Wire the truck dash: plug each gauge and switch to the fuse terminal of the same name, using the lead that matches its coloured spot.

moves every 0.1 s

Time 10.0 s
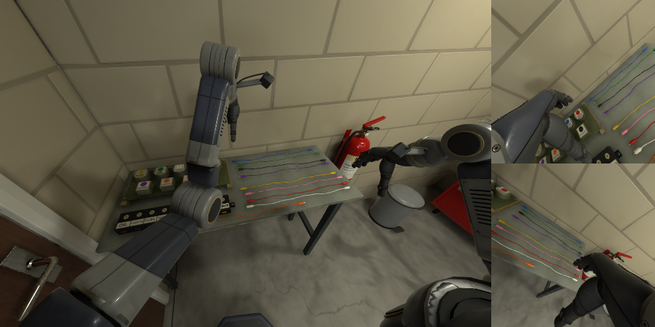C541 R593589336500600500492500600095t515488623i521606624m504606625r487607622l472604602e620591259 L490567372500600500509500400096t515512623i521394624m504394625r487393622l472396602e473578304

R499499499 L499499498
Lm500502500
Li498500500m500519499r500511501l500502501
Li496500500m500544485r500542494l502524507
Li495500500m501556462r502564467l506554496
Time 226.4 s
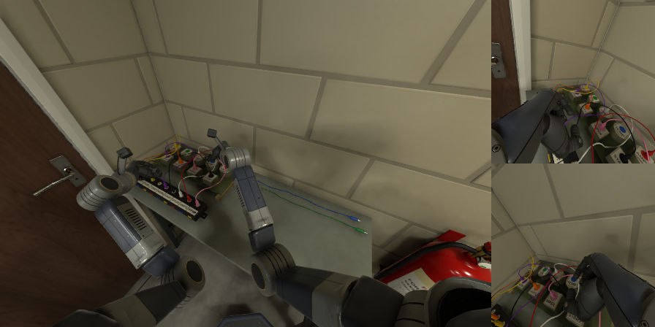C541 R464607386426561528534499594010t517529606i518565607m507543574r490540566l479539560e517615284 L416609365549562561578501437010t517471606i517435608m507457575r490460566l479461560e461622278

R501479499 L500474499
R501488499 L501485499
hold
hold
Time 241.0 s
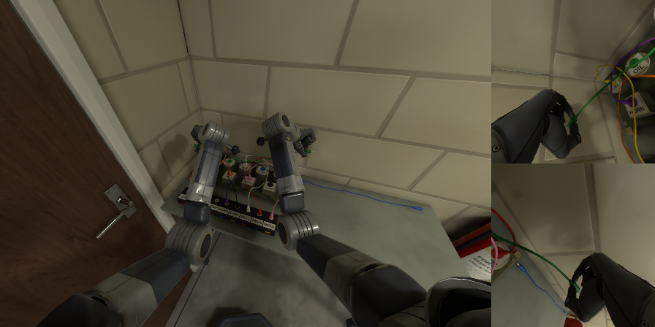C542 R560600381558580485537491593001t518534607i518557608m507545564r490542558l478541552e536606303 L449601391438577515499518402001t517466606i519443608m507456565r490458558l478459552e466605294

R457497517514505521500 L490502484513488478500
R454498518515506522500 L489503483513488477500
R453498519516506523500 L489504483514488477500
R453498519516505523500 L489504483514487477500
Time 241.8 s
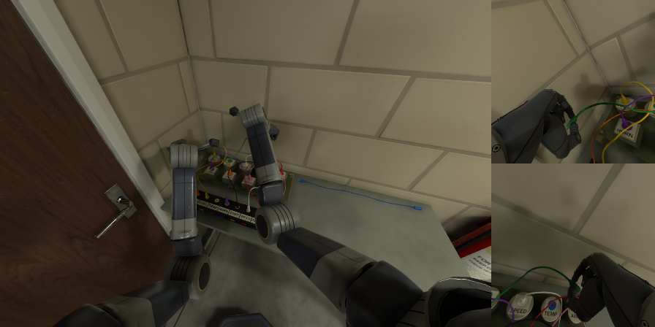C541 R516600400493597523561486578001t517534607i518557608m507545564r490542558l478541552e521597303 L441606378492592540556537425001t517466606i519444608m507456565r490458558l478459552e465619280

R454501519516505524500 L490506483514487477500
R453501519516505524500 L491506482514488477500
R453502518515506523500 L490506482514488476500
R453503518516506523500 L490506483514487476500
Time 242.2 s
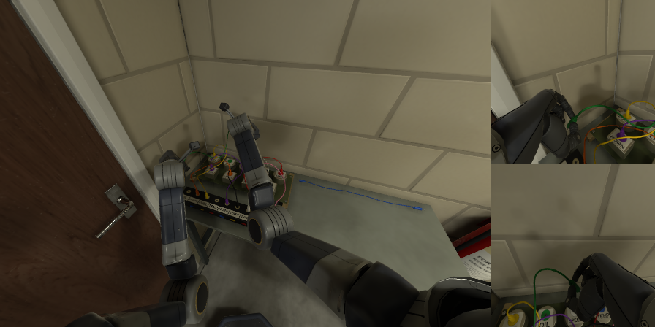C541 R494600410464581546571492570001t517534607i518557608m507545564r490542558l478541552e516596300 L438608371514579559580526446001t517466606i519444608m507456565r490458558l478459552e465626270

R455506518516506522500 L491508483513487477500
R464520514512505518500 L492513482513488477500
R474535510509503513500 L492521484513489479500
R488544505505501507500 L495534490508492486500
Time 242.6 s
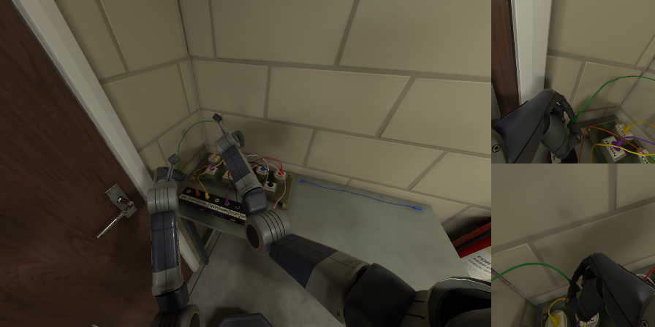C541 R478611417449562560576500565001t517534607i518557608m507545564r490542558l478541552e515598298 L434615365525559577593507465001t517466606i519444608m507456565r490458558l478459552e462633256

R499545500 L499544495503497494500
R503539499 L501543498
R502532499 L501536499
R502524499 L501527499
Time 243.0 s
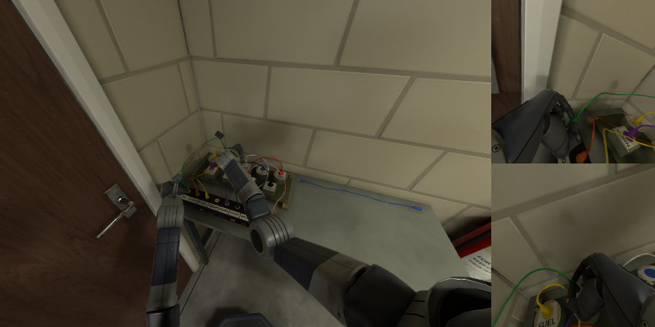C541 R478627417449561561576500565001t517534607i518557608m507545564r490542558l478541552e518602298 L434633365526558578594504466001t517466606i519444608m507456565r490458558l478459552e456636244

R502518498 L501519499
R501509498 L501510499
hold
hold
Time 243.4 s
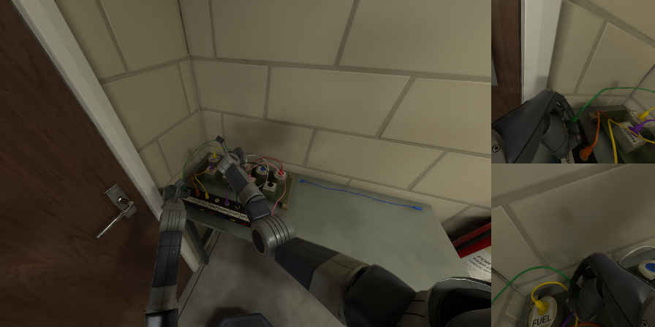C541 R478631417449561561576500565001t517534607i518557608m507545564r490542558l478541552e518602298 L434637365526558578594505466001t517466606i519444608m507456565r490458558l478459552e455636242

hold
hold
hold
hold
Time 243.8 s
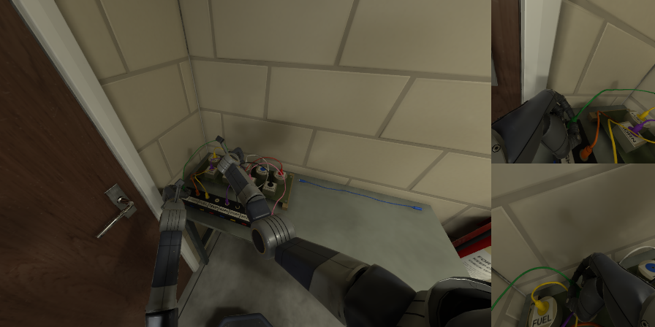C541 R478631417449561561576500565001t517534607i518557608m507545564r490542558l478541552e518602298 L434637365526558577594505466001t517466606i519444608m507456565r490458558l478459552e455636242

R502498498
hold
hold
hold
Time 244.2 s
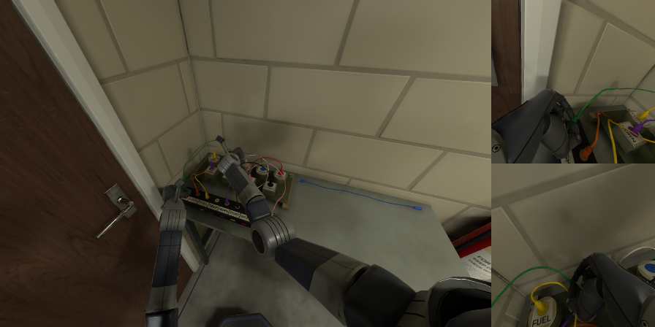C541 R478631417449561561576500565001t517534607i518557608m507545564r490542558l478541552e518603297 L434637365526558577594505466001t517466606i519444608m507456565r490458558l478459552e455636242

R500501500 L501502501502500498500
R500503501500501500500 L501504503503500497500
R500504501 L502503505
R500504499 L503501507
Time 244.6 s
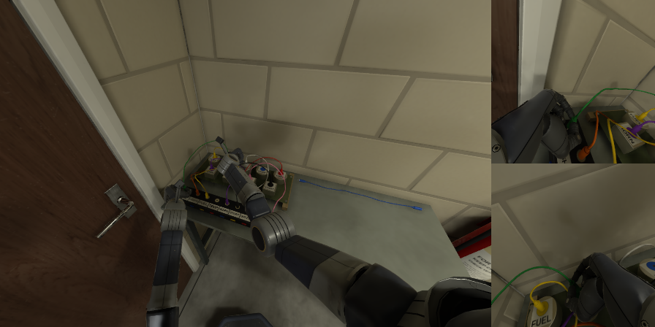C541 R478633418449561561577500564001t517534607i518557608m507545564r490542558l478541552e518601299 L435638367527555579594503466001t517466606i519444608m507456565r490458558l478459552e456636243

R501503499 L504500508
R502503498 L504500508
R503501497 L504499506
R503500496 L502500503
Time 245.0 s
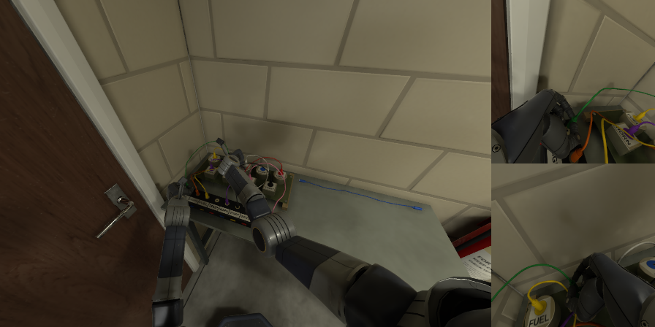C541 R479634417449561561577500564001t518534607i518557608m507545564r490542558l478541552e519602298 L436639371527555579594503466001t517466606i519444608m507456565r490458558l478459552e457635246

R503500495
R503500495 L501500499
R503500495 L501501499
R503500496 L501502499
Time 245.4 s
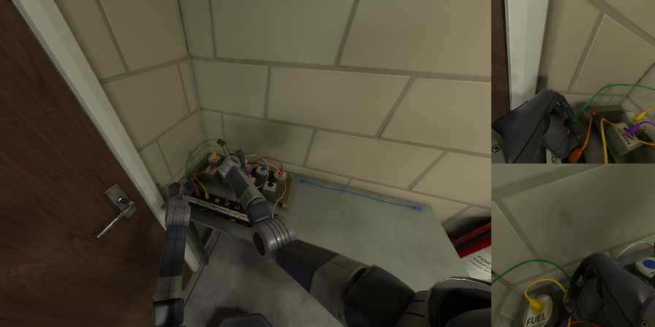C541 R480634416449561561577500564001t518534607i518557608m507545564r490542558l478541552e519604297 L436639371527555579594503466001t517466606i519444608m507456565r490458558l478459552e458635246

L501502499
L500502499
R501499498 L500502497
L499501496
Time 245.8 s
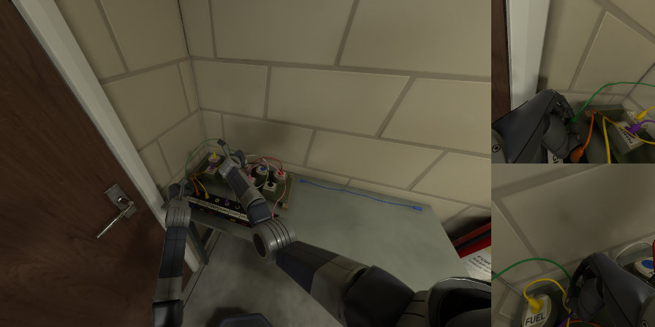C541 R480634416449561561577500564001t518534607i518557608m507545564r490542558l478541552e519605296 L436640370527555579594503466001t517466606i519443608m507456565r490458558l478459552e457635246

hold
L500500498
hold
hold
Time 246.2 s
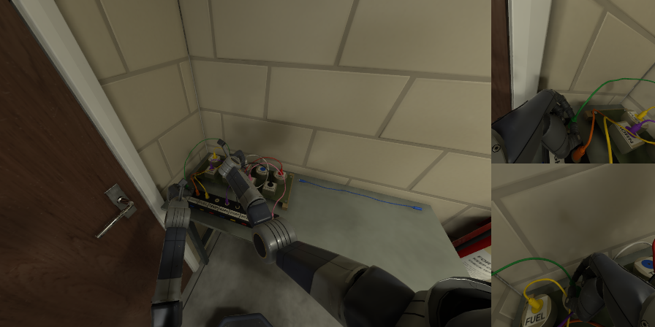C541 R480634416449561561577500564001t518534607i518557608m507545564r490542558l478541552e519605296 L436640370527555579594503466001t517466606i519443608m507456565r490458558l478459552e457635245

hold
hold
R500500499t501506497i501494497m500500501 Lt501495499i501506496
R500501499t501510495i502491495l501500501 L501501499t502490496i502510493m500500501
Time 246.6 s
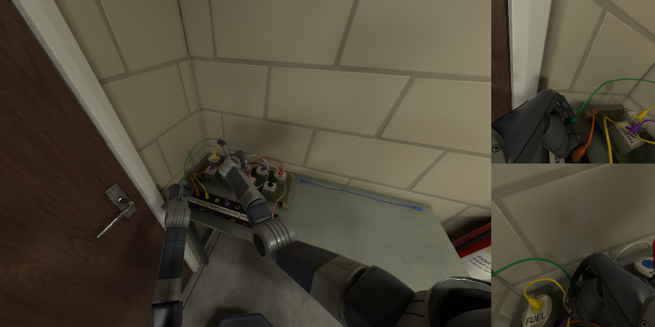C541 R480634416449561561577500564001t518534607i518557608m507545564r490542558l478541552e519605296 L436640370527555579594503466001t518466606i519444608m507456565r490458558l478459552e457635245

R500502499t502514492i503487492 L501502499t502486494i503513491m500499500
R500502499m500500499r500500499l500500499 L500503499m500500499r500500499l500499499
R501503499 L500503500t501486493
R500504499t501514492 L501504500m500500498r499499499
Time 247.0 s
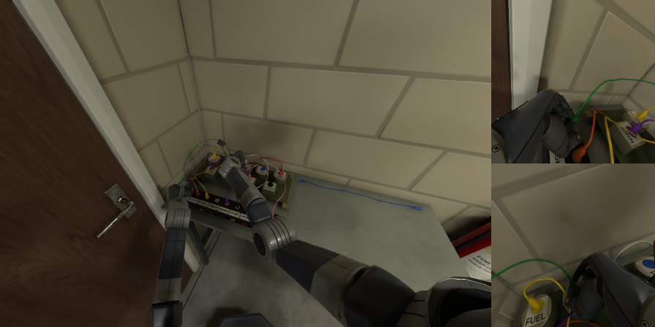C541 R480634416449561561577500564001t518535606i518557608m507545564r490542557l478541551e519604297 L436641371527555579594503466001t518466607i519444607m507456564r490458557l478458551e457635245

R500505499m500501499r500501499 L501504499
L501505499
R501505498
hold
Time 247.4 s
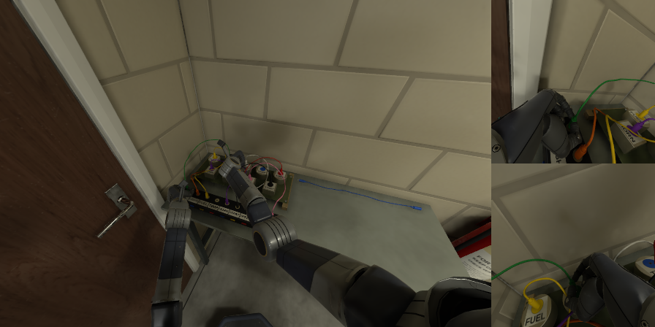C541 R480635417449561561577500564001t518535606i518557608m507545563r490543556l478541551e519604298 L436642371527555579594503466001t518466607i519444607m507455563r489457556l478458551e457636246

hold
R500505498 L501503500
R500506498 L501504501
R500507499 L501505501
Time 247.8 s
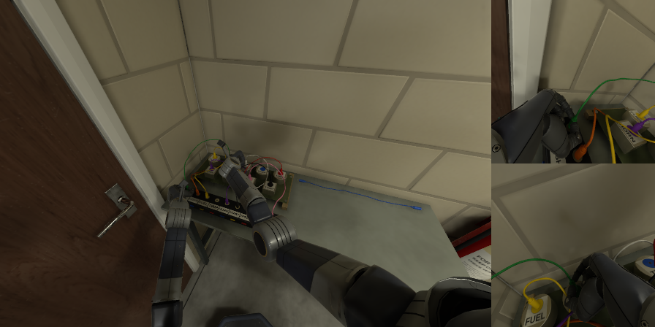C541 R480635417449560561577499564001t518535606i518557607m507545563r490543556l478541551e519604298 L435642371527555579594504466001t518466607i519444607m507455563r489457556l478458551e457636246

R500507499 L501505501500500499500
hold
hold
L501505501
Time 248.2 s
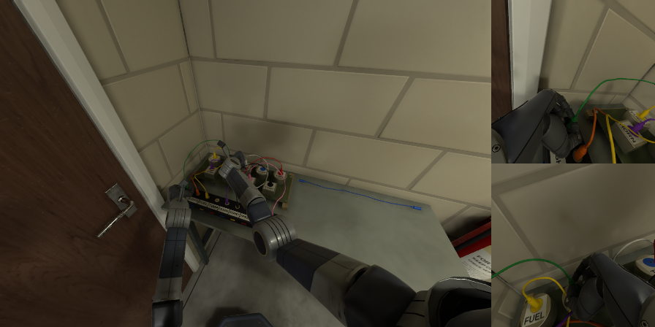C541 R479636417449561561577499564001t519535606i518557608m507545563r490543556l478541551e519604298 L435642371527555579594503466001t518466607i519444607m507455563r489457556l478458551e457635246

hold
hold
hold
R501501498t500513493i502488493m500499500 L501502500t500492496i501507496
R501498498t499507496i501495496m500499504r500498503l500499501 L501499499500500500500t499500500i500501500
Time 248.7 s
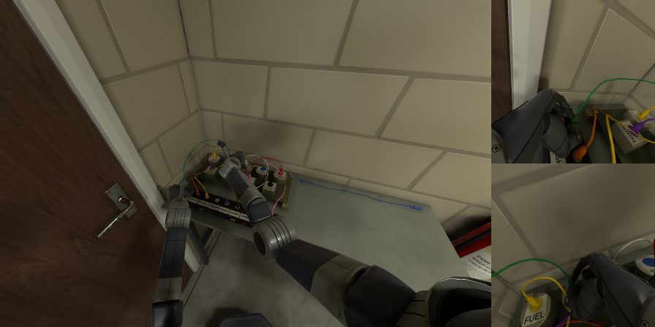C541 R479636416449561561577500564001t518535606i523556608m507545563r490543556l478541551e519604298 L435642371527556579594503466002t518466607i519444608m507455563r489457556l478458551e457635246

R501493499t499499499i498502499m499500507r500498507l501498506 L501494499498500500500t500502500i500499500
R501488500499500499500t499497500i494507500m499499509r500498508l501498505 L501489499496500500500t500503501i499497500
R500486500t500496501i497506501m500499508r500499506 L501486499495500500500t501503500i500496500
R500486500499500499500m500499504r500499503l500500502 L502487499494500500500m500500501
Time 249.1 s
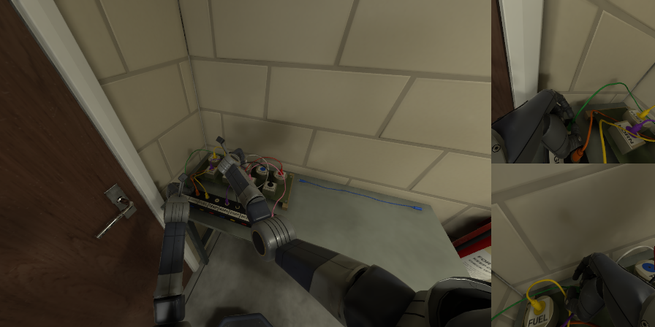C541 R479631416450563560577500564005t517532606i518562608m506543573r490540564l479539556e519603297 L436638370526561574594501466007t519469607i518440608m507455563r489457557l478458551e458635248

R500491499i499501500m500500502r500500502 L501491499t500500499i500497500m500501505r500500502l500501501
Rl500500502 Lt499499499m500502507r501503504l501503503
Rr500500501 Lm500502508r500501504l501502504
Rl500500502 L501499499500500500500m500500506r500502506l500500505
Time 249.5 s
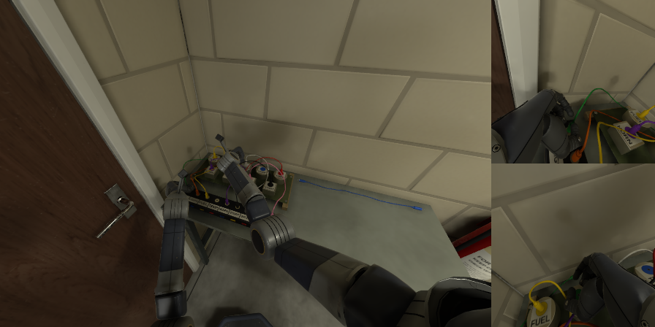C541 R479630416450563560577500564007t517531607i518563608m506544574r490540566l478539558e518602297 L436637370526563573594500466006t518469606i518438608m507457571r490459560l479461554e459634250

Rl501500501 Lm499499504l500500505
Lr500501504
Lm500500502l501501503
Lm500500501r500500502l501500501
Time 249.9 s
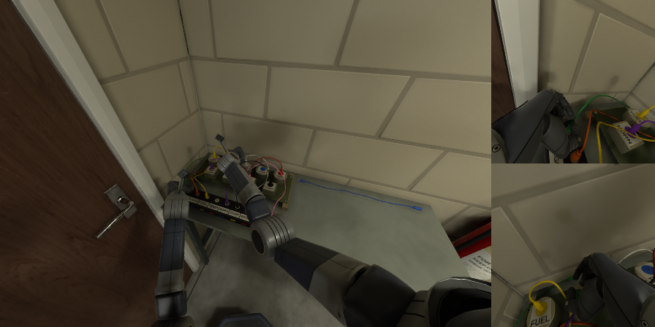C541 R479630416450563560577500564007t517531607i518563608m506544574r490540566l479539559e518602297 L436637370526563573594500466007t518469606i518438608m506457574r490460565l478461559e459634250

Rt500505499i500495500 L500500500t500495500i500505500e505499503
R499500499 L500500501
Rt500505500 L501500501i501505500
R499499499t500502500i500495500 Li501505500
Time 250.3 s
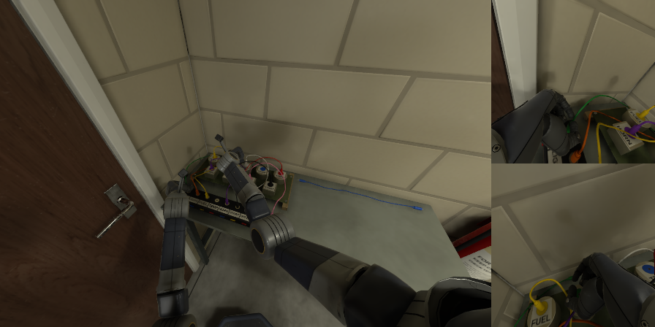C541 R479630416450563560577500564000t517536606i518558608m506544574r490540566l479539559e518602298 L436637371526563573594500466000t518464606i519443608m506457574r490460566l479461559e461634251

R500500499i500495500 L500501499t500499500i501505500
Rt500501500i500495500 Lt500499500i500505500
R502501498t500502500i501495499 L501502499t499498500i500505499
R502503498t500503500i501495499 L501503498t499497500i500505499
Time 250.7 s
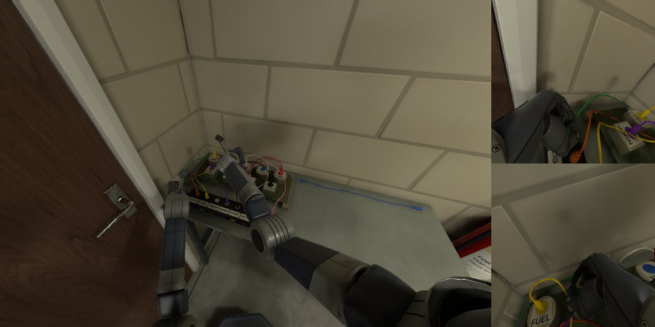C541 R479631416450563560577500564000t517537606i519553608m506544574r490540566l479539559e518602298 L436637371526563573594500466000t518463607i519447608m506457574r490460566l479461559e461634251

R502506499t500504500i501495499 L501506498t500499500i500500499
R503508499t500504500i500496499 L500510498t500497498i501503498r500500499
R502508499t500504500 L500513498t500494497i501507496m500500497r500500497l500500498
R501510499t500505500 L500514499t500492496i502510495
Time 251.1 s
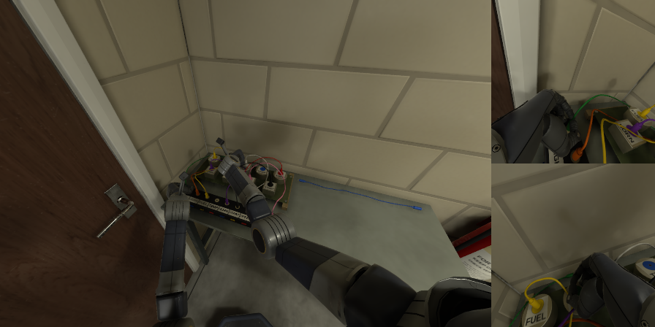C541 R479635417450563560577500564000t517540607i519551608m506544574r490540566l479539559e519602298 L436639371526562574594501466000t519463605i519447608m506456573r490460564l479461558e460634250

R501509499t501506499 L500515499m500500497r500500497l501500497
R500508499 L500517498m500500497r500500497
R500507500t501507498i501496498 L500516498m500500497l501499498
Rt501504497i501497498 Lm500500497r500500497l500500498
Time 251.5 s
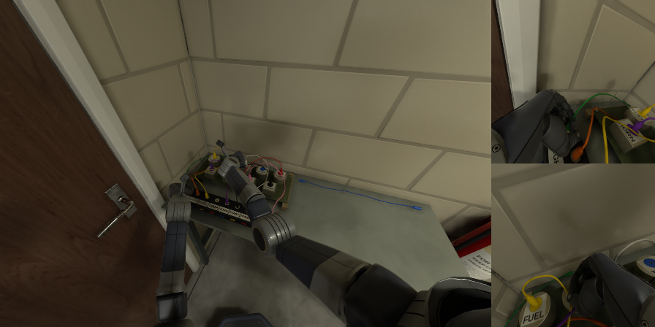C541 R479636417451563560577499564000t517541608i519552609m506544574r490540566l480539559e519602300 L436641372526561575594501466000t519462605i519447608m506456569r490460561l479460555e459634250

Rt501506495i501494496m500500498r500500498l499500499
Rt502509494i502491494m500500497r500500497l500500497 Lm500500497r500499497l500500498
Rt502510494i502491494m500500497r500500497
R501504499m500500497r500500497l500501498 Lm500500497r500499497l500499498
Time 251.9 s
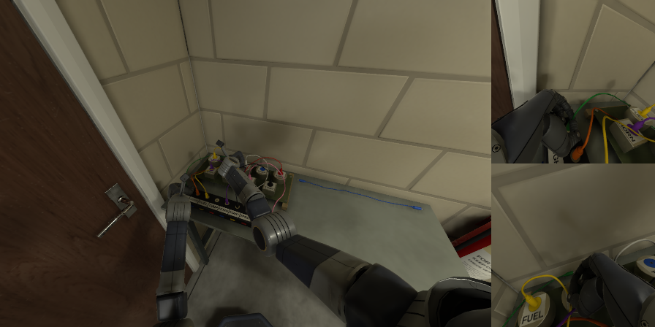C541 R479637417451564559577499564000t517542607i519551608m506544571r490540563l480539556e519601300 L436641371526561575594501466000t519462605i519447607m506456566r490459558l479460553e459634250

Rm500500497r500500497l500500498
Rm500500497r500500497l500500498 Lm500499498r500499498l500499498
Rm500500497r500500497l500500498
Rm500500497r500500497l500501498
Rm500500497 Lm500499499r499498499l500499499
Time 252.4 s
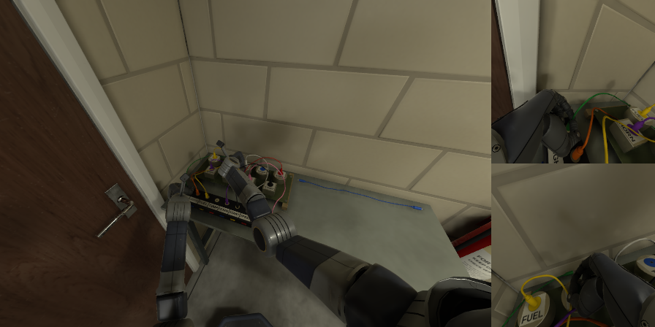C541 R479637417451563559577499564000t517542607i519551608m506544567r491540559l480540553e519602299 L436641371526561574594501466000t519462605i519447607m506455563r490458556l478459551e459634250

Rm500500497r500501498l500501499
Rm500500497l499501499
Rm500501498r499501499
Rm500501498r499501499l499501499
Rr499501499
Rr500502499
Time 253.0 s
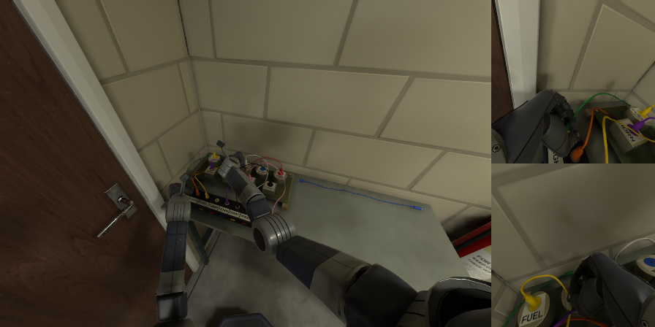C541 R479637417450563560577500564000t517542607i519551608m506545562r490542556l478542550e519602299 L436641371526561574594501466000t519462605i519447607m506455563r489457556l478458550e459634250

hold
hold
hold
hold
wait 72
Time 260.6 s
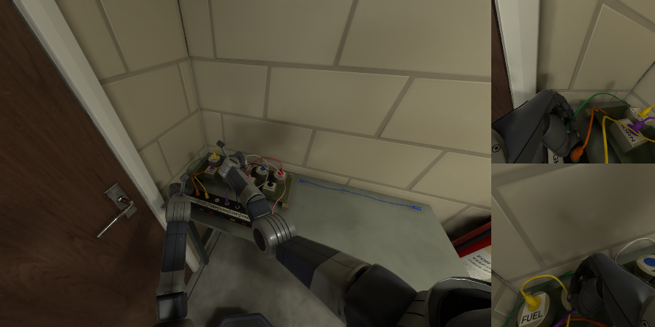C541 R479637417450563560577500564000t517542607i519551608m506545562r490543556l478542550e519602299 L436641371526561574594501466000t519462605i519447607m506455563r489457556l478458550e459634250

R501500499500500500500
R501497499t501507496i501494496m500500502r500500501l500500501
Rt501498498i500503498m500500504r500499502l501498505
Rt501490500i499511499m500500507r500499505l501497506
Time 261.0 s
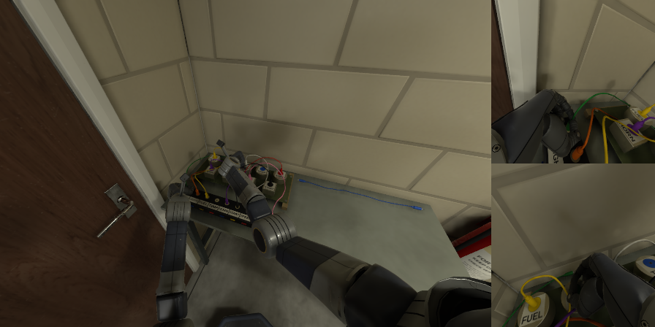C541 R479636417451564559577500564000t517541606i519553607m506545565r490542558l479540553e519602299 L436641371526561574594501466000t519462605i519447607m506455563r489457556l478458550e459634250

R501498498t500488500i498513500m500499506r500498508l500498505
R502497496500500499500t500490501l500499504
R504494494t500495500m500500502r500499505
R506489492t500498500i500501500m500500505l500500502e497511489
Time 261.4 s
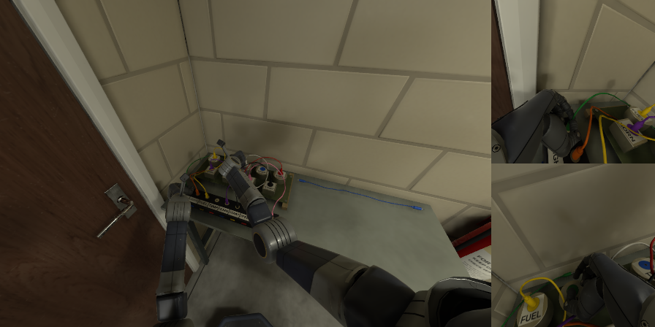C541 R481634415451564559577499564009t517530606i517565608m506544570r490540565l479539558e519605297 L436640371526561574594501466000t519462605i519447607m506455563r489457556l478458550e459634250

R508485490l500500502e497512487
R508482490m500500502
R504481494m500500501
R501481498
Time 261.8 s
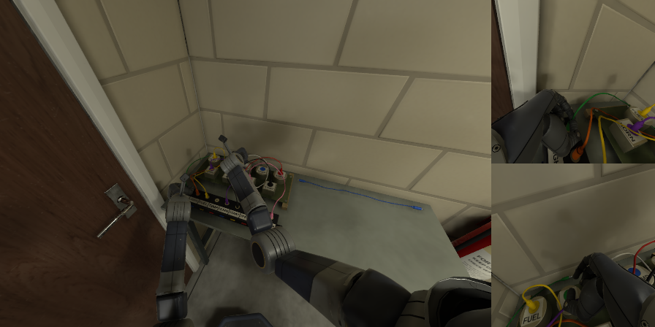C541 R483627412451564559577499564009t517529606i518565608m507544574r490540566l478539560e518609292 L436641371526561574594501466000t519462605i519447607m506455563r489457556l478458550e459634250

R500475500
R500469501
R500468500
R500471499
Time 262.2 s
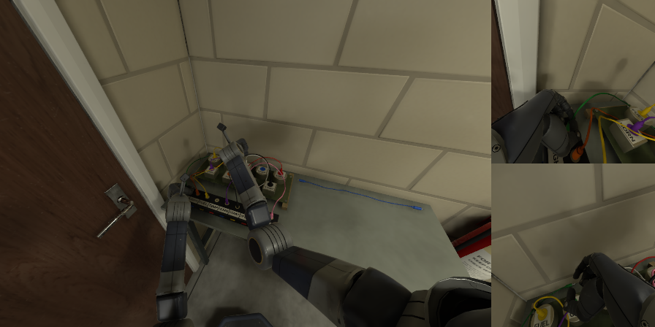C541 R484614412451564559577499564009t517529606i518565608m507544574r490540566l478539560e516606294 L436641371526561574594501466000t519462605i519447607m506455563r489457556l478458550e459634250

R500475500
R500480500
R500489500
R500497500
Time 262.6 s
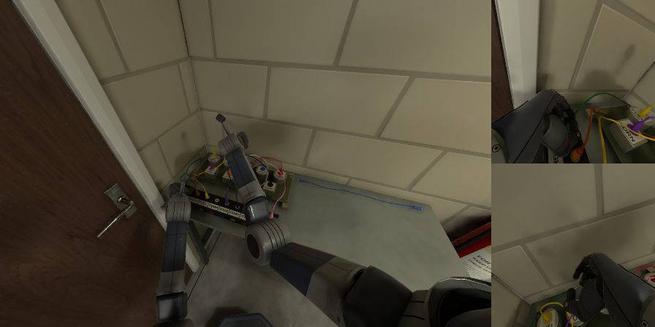C541 R483607412451564559577499564009t517529606i518565608m507544574r490540566l478539560e515603295 L436641371526561574594501466000t519462605i519447607m506455563r489457556l478458550e459634250

hold
hold
hold
hold
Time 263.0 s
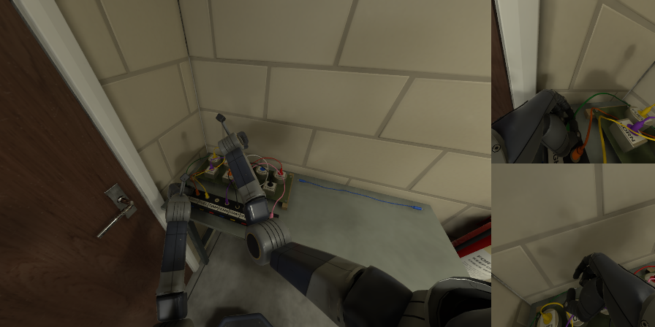C541 R484607412451564559577499564009t517529606i518565608m507544574r490540566l478539560e515603295 L436641371526561574594501466000t519462605i519447607m506455563r489457556l478458550e459634250

hold
R499501500
R499502500
hold
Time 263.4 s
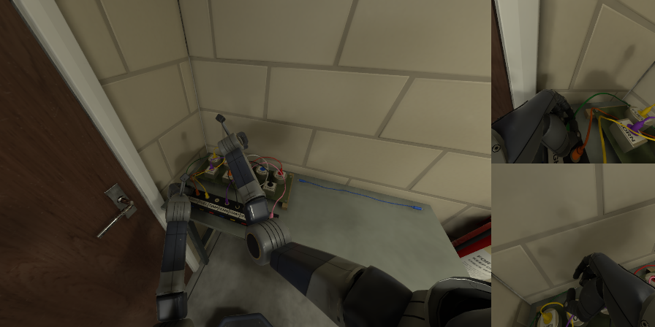C541 R483607412451564559577499564009t517529606i518565608m507544574r490540566l478539560e515603295 L436641371526561574594501466000t519462605i519447607m506455563r489457556l478458550e459634250

R500500500
hold
hold
hold
